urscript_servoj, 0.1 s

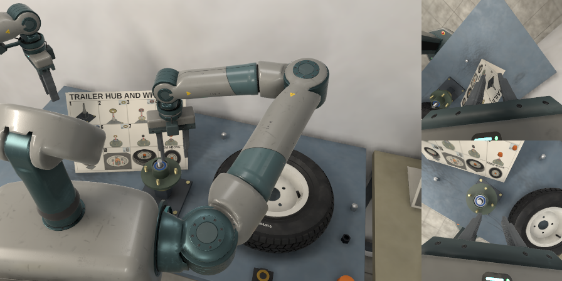R joints 105 32 -100 124 -81 81 -104, 474 -104 247, 0 0 -100, 25 -97 0, 58. L joints 112 46 -106 92 -75 90 -3, 637 317 322, -1 0 -100, 73 68 0, 37. Torso joints 747. Base. Camera -266 -266 1086, 69 5 -72, 8 -100 1
servoj([1.8352, 0.5553, -1.7539, 2.1663, -1.4095, 1.4123, -1.8150]) # right
rq_move(139) # right
servoj([1.9599, 0.8068, -1.8467, 1.6098, -1.3039, 1.5741, -0.0590]) # left
rq_move(182) # left
set_torso([0.747])
set_base([0.000, 0.000, 0.0000])

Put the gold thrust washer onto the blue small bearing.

servoj([1.8360, 0.5565, -1.7535, 2.1688, -1.4095, 1.4121, -1.8135]) # right
servoj([1.9614, 0.8078, -1.8464, 1.6128, -1.3039, 1.5745, -0.0569]) # left
set_base([-0.002, 0.002, -0.0156])
